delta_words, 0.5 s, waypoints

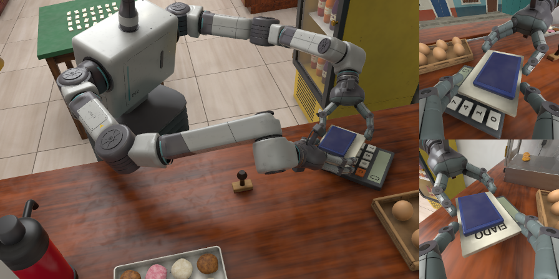R 265 709 656, 75 49 45, 55 -8 -83, 101, tips 0 -61 145, 12 53 148, -12 62 146. L 320 713 732, -17 48 -86, -97 8 24, 101, tips 0 62 145, 12 -53 147, -12 -61 146. Camera 791, -6 69 72, 100 8 0

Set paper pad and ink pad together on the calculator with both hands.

R right 47 down 22 near 3 tipaway 0 close 18t500513501i500495500m500486501 L right 46 down 22 near 3 ccw 1 close 17t500493501i500501500m500508501
